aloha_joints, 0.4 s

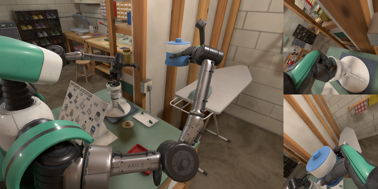R joints 81 39 -31 78 88 -66 58, 624 -152 523, 8 93 -37, 100 -9 -1, 91, tips 15 -11 123, 20 96 126, 4 95 126, -13 93 122, -28 94 107. L joints 115 36 -117 77 73 -91 91, 596 298 234, -14 10 -99, -57 -82 0, 6, tips 15 -32 124, 16 -61 125, 6 -44 74, -10 -40 66, -22 -40 59. Torso joints 293. Base. Camera -12 -541 738, 61 61 -50, 71 -71 0
[2.013, 0.624, -2.035, 1.352, 1.270, -1.597, 1.589, 0.06, 0.015, -0.032, 0.124, 0.016, -0.061, 0.125, 0.006, -0.044, 0.074, -0.010, -0.040, 0.066, -0.022, -0.040, 0.059, 1.408, 0.682, -0.543, 1.361, 1.531, -1.151, 1.015, 0.95, 0.015, -0.011, 0.123, 0.020, 0.096, 0.126, 0.004, 0.095, 0.126, -0.013, 0.093, 0.122, -0.028, 0.094, 0.107, 0.293, 0.000, 0.000, 0.000]

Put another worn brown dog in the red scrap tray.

[2.014, 0.627, -2.035, 1.358, 1.270, -1.597, 1.592, 0.00, 0.015, -0.036, 0.124, 0.016, -0.055, 0.126, 0.006, -0.044, 0.074, -0.010, -0.040, 0.066, -0.021, -0.040, 0.059, 1.408, 0.683, -0.542, 1.362, 1.532, -1.151, 1.016, 0.79, 0.016, 0.024, 0.127, 0.020, 0.076, 0.127, 0.005, 0.083, 0.126, -0.013, 0.090, 0.123, -0.028, 0.095, 0.107, 0.293, 0.000, 0.000, 0.000]
